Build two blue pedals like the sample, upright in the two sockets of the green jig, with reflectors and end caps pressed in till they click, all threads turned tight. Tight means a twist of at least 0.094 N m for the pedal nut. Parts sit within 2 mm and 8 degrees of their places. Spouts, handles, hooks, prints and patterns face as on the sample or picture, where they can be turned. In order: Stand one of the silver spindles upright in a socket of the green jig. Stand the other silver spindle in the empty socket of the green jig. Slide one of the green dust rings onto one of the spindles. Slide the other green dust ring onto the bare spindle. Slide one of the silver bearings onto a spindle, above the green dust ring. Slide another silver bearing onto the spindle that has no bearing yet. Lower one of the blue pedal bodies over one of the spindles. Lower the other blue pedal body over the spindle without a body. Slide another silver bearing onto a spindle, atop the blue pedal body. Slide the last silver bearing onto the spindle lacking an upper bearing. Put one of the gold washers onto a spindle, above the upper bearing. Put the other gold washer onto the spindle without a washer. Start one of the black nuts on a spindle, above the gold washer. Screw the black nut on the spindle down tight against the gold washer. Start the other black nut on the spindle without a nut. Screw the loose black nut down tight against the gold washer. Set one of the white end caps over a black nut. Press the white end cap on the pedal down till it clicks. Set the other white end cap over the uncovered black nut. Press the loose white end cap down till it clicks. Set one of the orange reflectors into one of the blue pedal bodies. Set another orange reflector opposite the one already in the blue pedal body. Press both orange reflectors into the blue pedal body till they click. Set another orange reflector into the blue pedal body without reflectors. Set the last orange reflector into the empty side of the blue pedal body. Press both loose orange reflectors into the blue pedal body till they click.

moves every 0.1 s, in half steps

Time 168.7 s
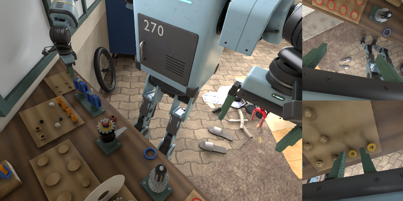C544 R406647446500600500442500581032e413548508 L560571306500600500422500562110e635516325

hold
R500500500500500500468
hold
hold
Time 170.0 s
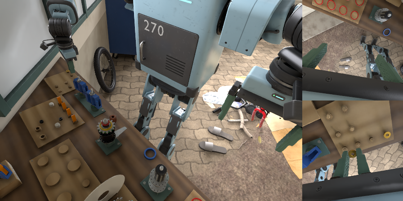C544 R415631432499600500442500581018e412548505 L560571306500600500422500562110e635516325

R550438426e474518443
R552438424
R552440426
R552444428
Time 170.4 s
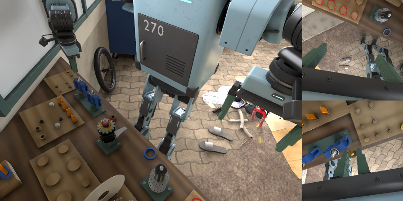C544 R426618415499600500442499581018e406553491 L560571306500600500422500562110e635516325

R542456441
R531470457
R517486477
hold
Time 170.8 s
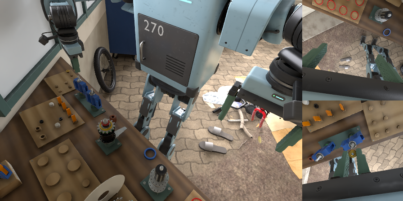C544 R431612407500600500442499581018e403555479 L560571306500600500422500562110e635516325

hold
hold
hold
R500500500500502500500
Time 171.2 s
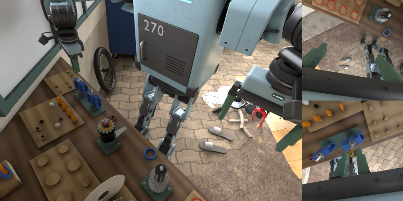C544 R431612407500600500442500581018e403555479 L560571306500600500422500562110e635516325

hold
hold
R500518500
R500534498
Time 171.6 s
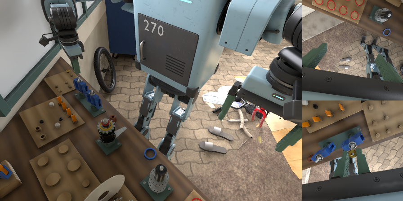C544 R431613407500600500443500582018e403556479 L560571306500600500422500562110e635516325

R500538498
R500532500
R502528500
R500526500
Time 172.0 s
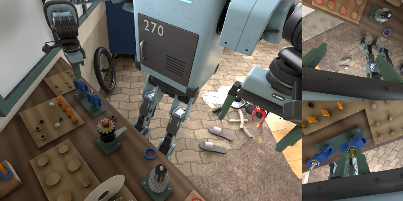C544 R431621407500600500443500582018e403559478 L560571306500600500422500562110e635516325

R500524500
R500522500
R500512500
hold
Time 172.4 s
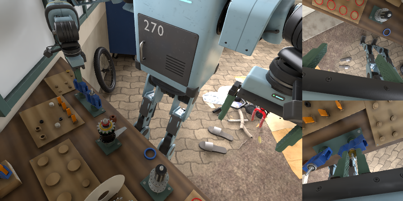C544 R431625407500600500443500582018e404560478 L560571306500600500422500562110e635516325

hold
R500500500500500500514
hold
hold
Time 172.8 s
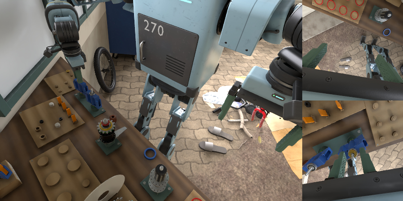C544 R431625407500600500443500582032e404560478 L560571306500600500422500562110e635516325

hold
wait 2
R476490491
R448482486
R422488506
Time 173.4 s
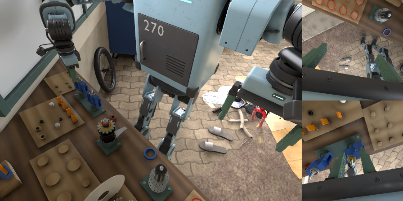C544 R424623406500600500442500582032e404559479 L560571306500600500422500562110e635516325

R411502531
R412516557
R424526572
R433534582
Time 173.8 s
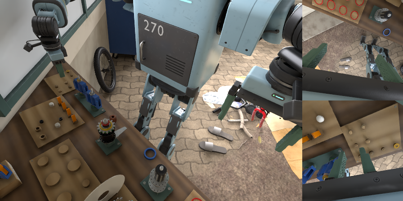C544 R408626417500600500443500582032e406554492 L560571306500600500422500562110e635516325

R443540586
R451544592
R461546593
R473548595
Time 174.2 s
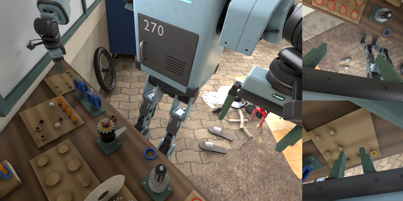C544 R397636439500600500443500582032e412548505 L560571306500600500422500562110e635516325

R483548594
R500538574
R510528550
R511514524
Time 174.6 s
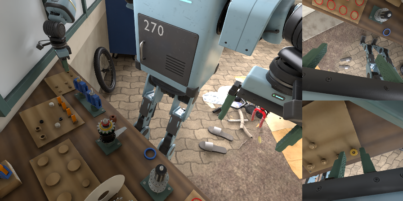C544 R398644453500600500443500582032e416543512 L560571306500600500422500562110e635516325

hold
hold
R500500500
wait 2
R500510500
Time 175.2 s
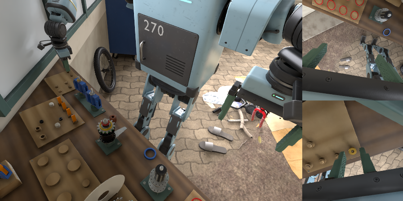C544 R398644453499600500443500582032e416543512 L560571306500600500422500562110e635516325

R502520500
R502518500
R500510500
R498504500500498500500
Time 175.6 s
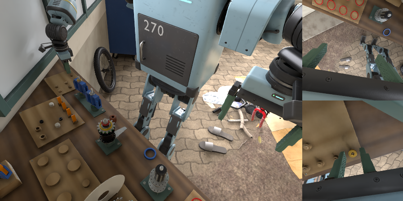C544 R398647454500600500443500582032e415544511 L560571306500600500422500562110e635516325

hold
hold
R500498500500500500468
hold
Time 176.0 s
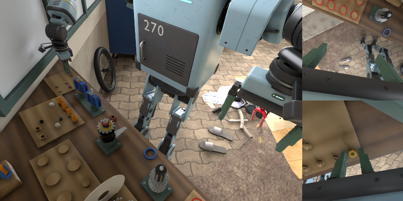C544 R398647454500600500442500581020e415544511 L560571306500600500422500562110e635516325

R500500500
hold
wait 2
R506482494
R515460482
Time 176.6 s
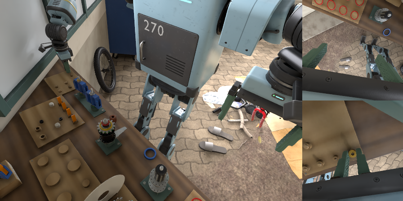C544 R399646453500600500442500581017e416544512 L560571306500600500422500562110e635516325

R529446463
R546442447
R552442436
R554446432
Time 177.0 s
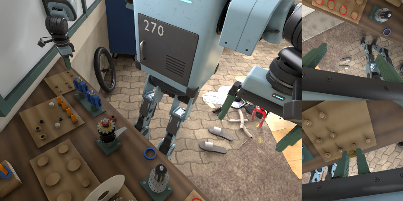C544 R407634443499600500442500581017e415543511 L560571306500600500422500562110e635516325

R556450432
R558452432
R560454430e472524443
R560456428
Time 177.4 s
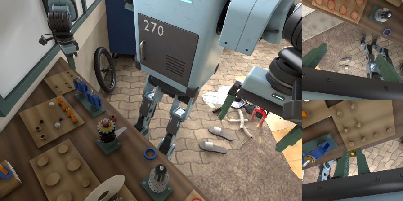C544 R419623428500600500442500581017e410549501 L560571306500600500422500562110e635516325

R558456426
R560460428
R560462428
R562464426
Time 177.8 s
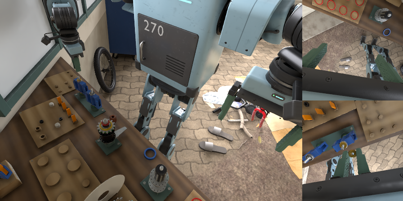C544 R431614412500600500442500581017e404555483 L560571306500600500422500562110e635516324

R562468424
R562474424
R562484424e504514390
R558496430
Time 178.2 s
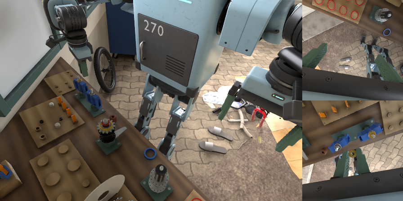C544 R443609397500600500442499581017e402560459 L560571306500600500422500562110e635516325

R540514451
R523526475
R508520490498502498500
hold
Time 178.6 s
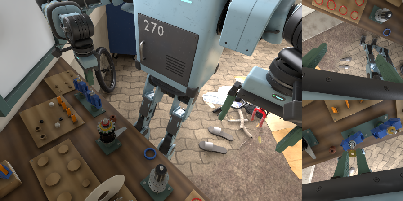C544 R450612388500600500442500582017e404563449 L560571306500600500422500562110e635516325

hold
hold
hold
hold
hold
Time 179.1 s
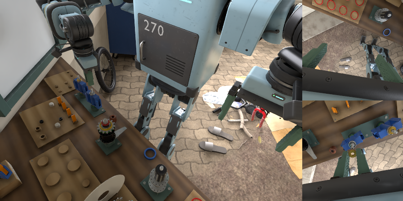C544 R450612388500600500443500582017e404563449 L560571306500600500422500562110e635516325

R500518500
R500534498
R502538498
R500530500
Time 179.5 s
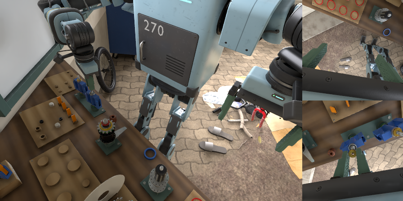C544 R450619387500600500443500582017e405566450 L560571306500600500422500562110e635516325

R500526500
R500526500
R500524500
R500522500
